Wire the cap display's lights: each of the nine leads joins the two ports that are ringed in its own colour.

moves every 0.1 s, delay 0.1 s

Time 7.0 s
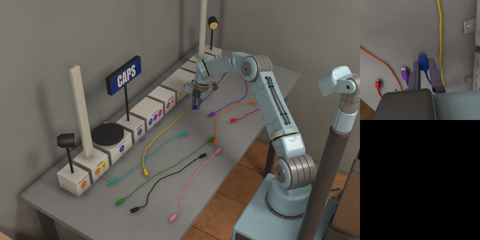C540 R517811643485597482423500564015e569723595

R479491467499518500500
R478494465500518500500
R478497463500518500500
R478499462500519500500
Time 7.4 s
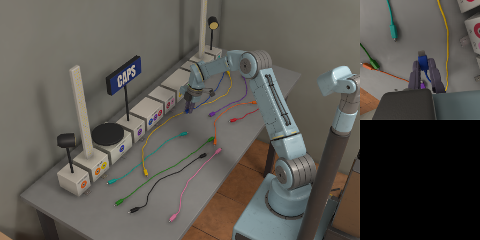C540 R506806626480597487447500585015e564711583

R479500462500519500500
R478500461500519500500
R478500462500518500500
R477500463500518500500
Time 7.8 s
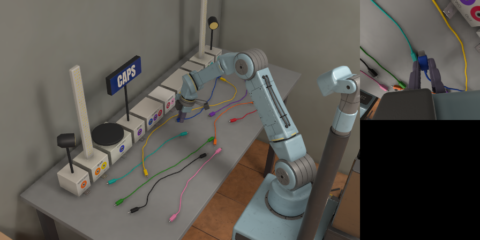C540 R498806612477597493469500595016e558706574

R476500465500518500500
R475501465499518500500
R474500467499519500500
R472500468500519500500
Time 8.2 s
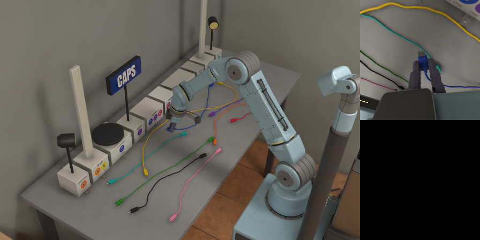C540 R488806596476597499496500600016e550702562

R471500469500518500500
R469500470500518500500
R468501472500519500500
R467501472500519500500
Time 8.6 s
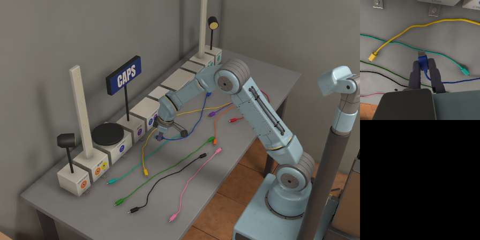C540 R473806581477597507528500596016e536703543

R465502473500518500500
R463506476500514500500
R463511481500510500500e472524476
R466513488500505500500
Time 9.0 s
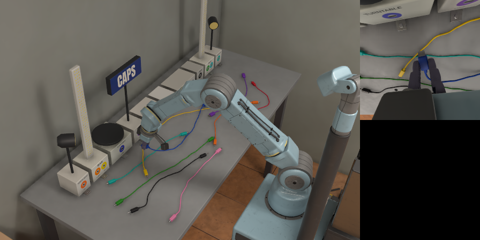C540 R460808571479597512548500588016e527708533

R470513494
R477509501
R485504503
R493501503
